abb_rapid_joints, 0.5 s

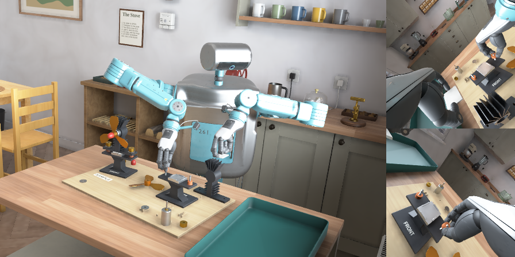R joints 135 34 -122 126 66 -75 110, 506 -152 122, 2 -1 -100, 97 -26 2, 8, tips 15 35 125, 22 60 126, 4 55 125. L joints 112 32 -83 108 74 -74 50, 538 47 195, 0 0 -100, -87 50 0, 22, tips 16 -21 107, 17 -71 108, 6 -45 64. Torso joints 200. Base. Camera 1917 53 707, -95 -8 -29, -10 99 7
T_ROB_R: MoveAbsJ [135.3,33.7,-121.8,126.1,66.2,-74.7,110.5], vmax, fine, tool0;
T_ROB_R: g_MoveTo 8.3;
T_ROB_R: Set_thumb [15.3,34.5,124.5];
T_ROB_R: Set_index [21.8,60.1,125.9];
T_ROB_R: Set_middle [4.3,55.4,125.0];
T_ROB_L: MoveAbsJ [112.1,31.6,-83.0,107.8,73.6,-73.8,49.6], vmax, fine, tool0;
T_ROB_L: g_MoveTo 21.9;
T_ROB_L: Set_thumb [16.3,-21.2,106.9];
T_ROB_L: Set_index [17.0,-71.2,108.0];
T_ROB_L: Set_middle [6.3,-44.9,64.4];
Set_torso [199.9];
Set_base [0.0,0.0,0.0];

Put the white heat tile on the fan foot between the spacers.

T_ROB_R: MoveAbsJ [134.0,32.7,-124.0,126.3,63.4,-73.4,113.0], vmax, fine, tool0;
T_ROB_R: g_MoveTo 0.0;
T_ROB_R: Set_thumb [17.4,46.2,120.8];
T_ROB_R: Set_index [19.9,48.6,122.1];
T_ROB_R: Set_middle [4.4,54.6,124.6];
T_ROB_L: MoveAbsJ [112.3,31.6,-82.9,107.8,73.7,-73.9,49.6], vmax, fine, tool0;
T_ROB_L: g_MoveTo 6.6;
T_ROB_L: Set_thumb [16.2,-24.2,105.7];
T_ROB_L: Set_index [17.7,-66.4,106.1];
T_ROB_L: Set_middle [6.3,-44.9,64.2];
Set_torso [198.7];
Set_base [0.0,0.1,0.0];
